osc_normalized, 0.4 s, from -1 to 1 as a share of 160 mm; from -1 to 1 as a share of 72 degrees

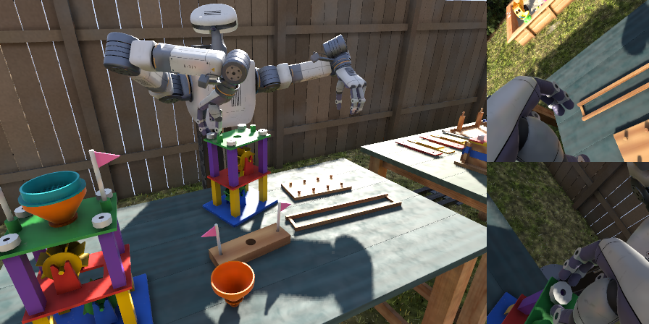R 431 -165 275, 0 0 -100, -90 -43 0, 32, tips 15 23 124, 24 70 125, 6 70 125, -10 40 66, -21 39 59. L 479 320 302, 0 0 -100, -100 0 0, 60, tips 15 -9 124, 24 -84 125, 6 -84 125, -10 -40 66, -22 -40 59. Base. Camera 1243 -389 529, -85 34 -40, 39 92 -4

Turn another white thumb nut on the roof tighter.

[0.006, -0.007, 0.006, 0.000, 0.000, -0.007, 0.57, 0.000, 0.019, 0.000, 0.000, -0.030, 0.000, 0.000, -0.030, 0.000, 0.000, 0.000, 0.000, 0.000, 0.000, 0.000, 0.000, 0.000, 0.000, 0.000, 0.000, 0.000, -0.25, 0.000, 0.000, 0.000, 0.000, 0.000, 0.000, 0.000, 0.000, 0.000, 0.000, 0.000, 0.000, 0.000, 0.000, 0.000, 0.000, 0.000, 0.000]
